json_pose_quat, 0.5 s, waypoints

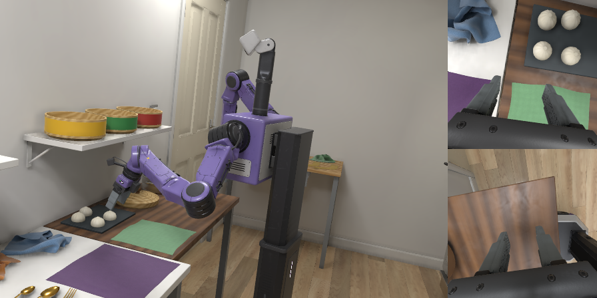R 362 -362 908, 2 -10 -100, -99 -17 0, 44. L 414 390 941, 41 7 -91, 16 -99 0, 70. Base. Camera -567 1549 1457, 43 -88 -18, -88 -45 11
{"right": {"position": [0.362, -0.362, 0.908], "rotation": [0.030, 0.764, -0.643, 0.039], "gripper": 0.044}, "left": {"position": [0.414, 0.390, 0.941], "rotation": [0.016, -0.975, -0.079, -0.209], "gripper": 0.070}, "base": [0.000, 0.000, 0.000]}

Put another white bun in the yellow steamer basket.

{"right": {"position": [0.362, -0.362, 0.907], "rotation": [0.030, 0.764, -0.643, 0.038]}, "left": {"position": [0.447, 0.375, 0.920], "rotation": [0.019, -0.967, -0.080, -0.239]}}
